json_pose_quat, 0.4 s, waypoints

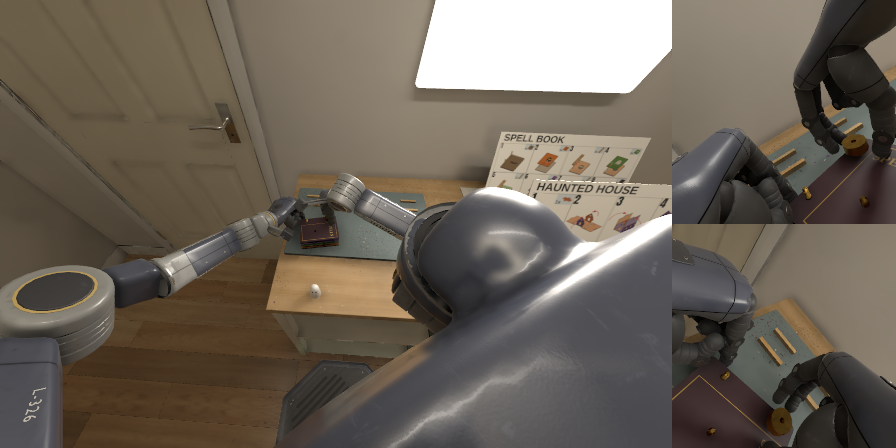R 457 -344 67, 0 0 -100, 90 -43 0, 35, tips 15 22 124, 24 72 125, 6 72 125, -10 40 66, -22 39 59. L 522 -282 54, 1 -49 -87, -50 75 -43, 0, tips 21 -44 80, 18 -47 124, 6 -43 75, -10 -40 66, -22 -39 60. Base. Head -41 52. Camera 90 -52 627, 46 -41 -79, -66 -75 0
{"right": {"position": [0.457, -0.344, 0.067], "rotation": [0.000, 0.847, 0.532, -0.001], "gripper": 0.035, "thumb": [0.015, 0.022, 0.124], "index": [0.024, 0.072, 0.125], "middle": [0.006, 0.072, 0.125], "ring": [-0.010, 0.040, 0.066], "little": [-0.022, 0.039, 0.059]}, "left": {"position": [0.522, -0.282, 0.054], "rotation": [0.061, 0.253, -0.934, 0.245], "gripper": 0.000, "thumb": [0.021, -0.044, 0.080], "index": [0.018, -0.047, 0.124], "middle": [0.006, -0.043, 0.075], "ring": [-0.010, -0.040, 0.066], "little": [-0.022, -0.039, 0.060]}, "base": [0.000, 0.000, 0.000], "head": [-0.720, 0.902]}

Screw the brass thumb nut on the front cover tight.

{"right": {"position": [0.458, -0.344, 0.068], "gripper": 0.026, "thumb": [0.015, 0.030, 0.124], "index": [0.024, 0.063, 0.125], "middle": [0.006, 0.064, 0.125], "little": [-0.021, 0.039, 0.059]}, "left": {"position": [0.522, -0.283, 0.054], "index": [0.017, -0.048, 0.124], "middle": [0.006, -0.043, 0.074], "little": [-0.022, -0.039, 0.061]}, "head": [-0.719, 0.902]}
